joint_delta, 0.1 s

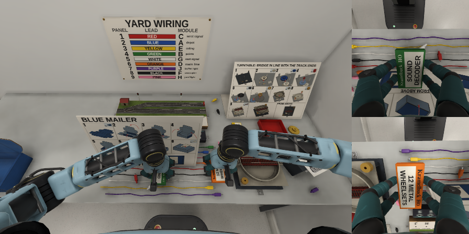R joints 56 53 -89 127 57 -81 -14, 324 -152 916, 0 0 -100, -1 100 0, 45, tips 19 -31 131, 19 30 131, -19 30 131, -19 -31 131. L joints 26 29 -63 121 37 -105 -19, 307 69 914, 0 0 -100, 0 100 0, 49, tips 19 32 131, 19 -33 131, -19 -33 131, -19 32 131. Torso joints 812. Base. Head 1 53. Camera 126 3 1504, 60 1 -80, 1 -100 0

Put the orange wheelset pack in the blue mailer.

R499510501495504510487485t500510498i500483496m500482496r500517496 L506486497486499495501485t500489498i500516497m500517497r500483496 B489530499
